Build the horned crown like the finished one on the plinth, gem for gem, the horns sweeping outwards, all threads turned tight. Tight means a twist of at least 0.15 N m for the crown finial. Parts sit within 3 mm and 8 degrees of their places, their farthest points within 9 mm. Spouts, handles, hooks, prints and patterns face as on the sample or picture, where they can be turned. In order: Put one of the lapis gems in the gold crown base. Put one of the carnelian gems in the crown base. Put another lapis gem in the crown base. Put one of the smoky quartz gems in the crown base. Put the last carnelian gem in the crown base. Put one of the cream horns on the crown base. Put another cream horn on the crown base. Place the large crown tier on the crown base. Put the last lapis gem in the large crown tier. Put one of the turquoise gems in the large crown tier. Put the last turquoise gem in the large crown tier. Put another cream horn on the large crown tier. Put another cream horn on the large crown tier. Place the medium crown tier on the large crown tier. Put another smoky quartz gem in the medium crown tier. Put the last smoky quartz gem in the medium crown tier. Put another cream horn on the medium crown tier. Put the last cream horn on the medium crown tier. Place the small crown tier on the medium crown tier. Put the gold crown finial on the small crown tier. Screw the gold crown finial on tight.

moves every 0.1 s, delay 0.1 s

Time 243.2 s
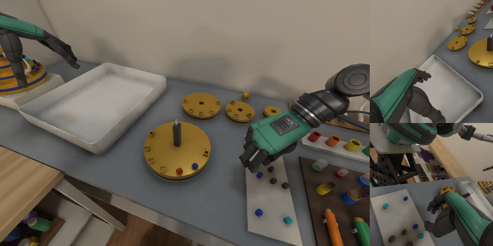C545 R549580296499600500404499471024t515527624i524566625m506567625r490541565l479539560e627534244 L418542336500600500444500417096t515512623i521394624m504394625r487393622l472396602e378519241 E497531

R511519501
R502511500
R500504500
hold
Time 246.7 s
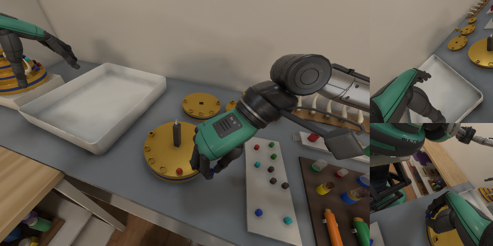C546 R510570288501600499404500471005t515536624i524555626m506555625r490541557l479540552e610537273 L418542335500600500444500417096t515512623i521394624m504394625r487393622l472396602e378519241 E497531

R449502521e457504538
R452502527r500501499l500501499e456502533
R455503532e456502528
R458505536e456502524
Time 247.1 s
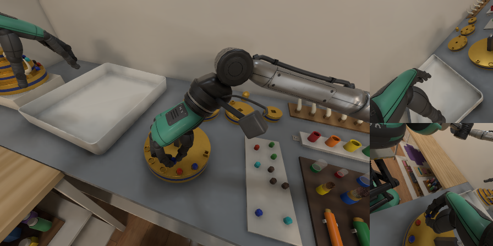C545 R490571297500600499404500471005t515536624i524555626m506555625r490542556l478542551e592539287 L418542336500600500444500417096t515512623i521394624m504394625r487393622l472396602e378520242 E497531

R461508536e458502519
R464512533
R473516525
R485519515
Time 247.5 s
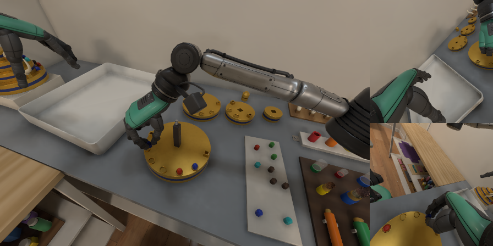C545 R477574309500600499404500471005t515536624i524555626m506555625r490543556l478542550e579539293 L418542336500600500444500417096t515512623i521394624m504394625r487393622l472396602e378520241 E497531

R495515507
R500508503
R501502501
hold
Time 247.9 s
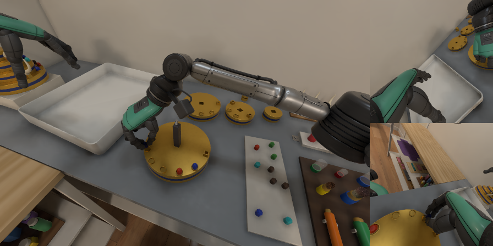C545 R474579312500600499404500471005t515536624i524555626m506555625r490543556l478542550e574542294 L418542336500600500444500417096t515512623i521394624m504394625r487393622l472396602e378520241 E497531

hold
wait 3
R501503499
R501506499
R501508499t500510497i498493497m500497499
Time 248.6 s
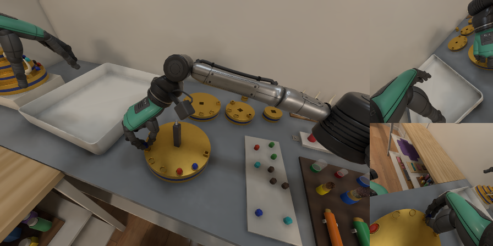C545 R474581311500600499404500471005t515536624i524555626m506555625r490543556l478542550e575543293 L418542336500600500444500417096t515512623i521394624m504394625r487393622l472396602e378520241 E497531

R500506500
R500505500
R500505500t500507498i499495499
R500504500t500502500i500499500m500499500
